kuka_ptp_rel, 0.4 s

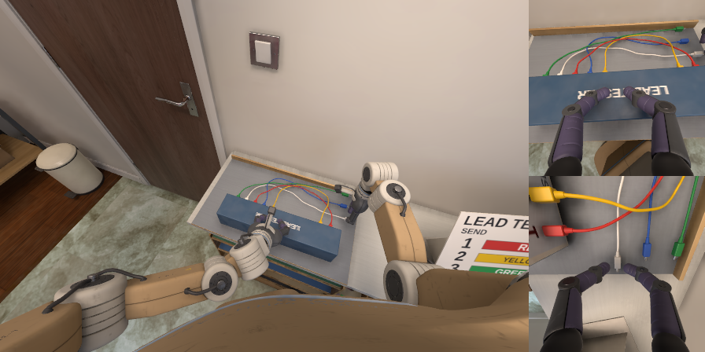R joints 8 2 17 84 -5 -93 24, 349 -372 56, 0 1 -100, 81 -58 0, 19, tips 0 -18 146, 0 17 147. L joints 30 -1 -94 76 20 -53 139, 359 -102 108, 61 -40 -68, -54 -84 0, 19, tips 0 18 146, 0 -18 147. Torso joints 657. Base. Camera 84 -15 738, 58 -12 -81, -20 -98 0

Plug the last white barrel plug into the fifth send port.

R: PTP_REL {A1 -0.06, A2 0.25, A3 -0.10, A4 -1.07, A5 -0.41, A6 1.22, A7 -0.76}
R: GRIP(18.8)
L: GRIP(34.6)
